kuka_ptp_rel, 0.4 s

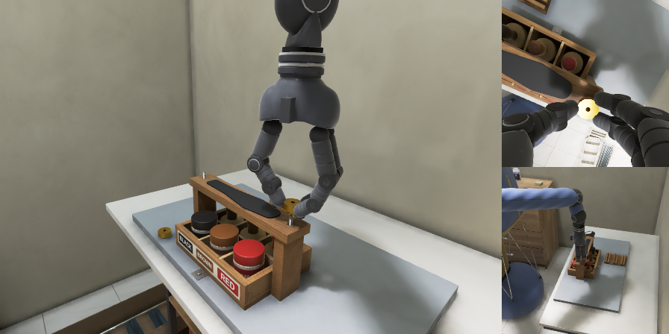R joints 124 43 -125 109 -72 19 -143, 736 -290 197, 0 0 -100, 42 -91 0, 19, tips 0 -21 175, 15 21 177, -15 21 177. Torso joints 535. Base. Camera 445 -565 376, 58 75 -31, 80 -60 3

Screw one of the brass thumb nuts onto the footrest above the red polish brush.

PTP_REL {A1 -0.36, A2 0.49, A3 0.15, A4 0.74, A5 0.80, A6 -1.27, A7 0.55}
GRIP(4.3)
